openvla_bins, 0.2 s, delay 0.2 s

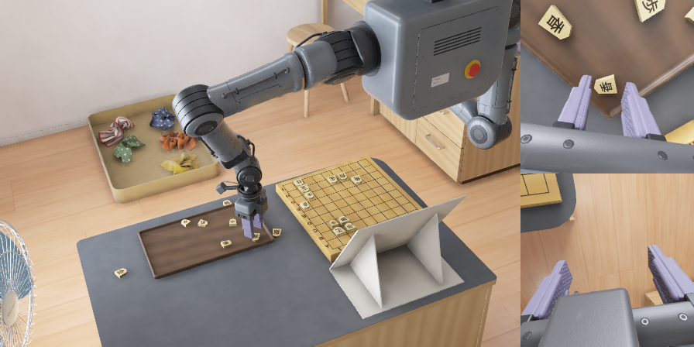R 415 -244 2164, -23 70 68, -43 -70 57, 94. L -19 159 1923, 7 80 59, 51 -54 67, 38. Base. Camera 1305, -7 -80 -59

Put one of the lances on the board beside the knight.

128 128 128 128 128 128 255 128 132 131 128 128 128 102 128 128 128
